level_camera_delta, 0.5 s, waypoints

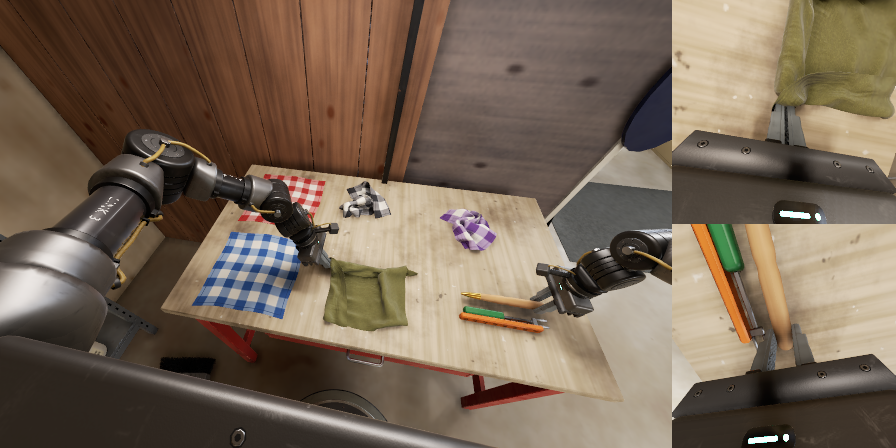R 556 682 275, -12 99 3, 18 0 98, 22. L -28 688 411, 41 91 -7, -17 0 -98, 2. Base. Camera 1538, 0 77 64, 100 0 0

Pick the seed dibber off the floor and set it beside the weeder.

R499518499500500500490 L500501500500500500498 B500500500
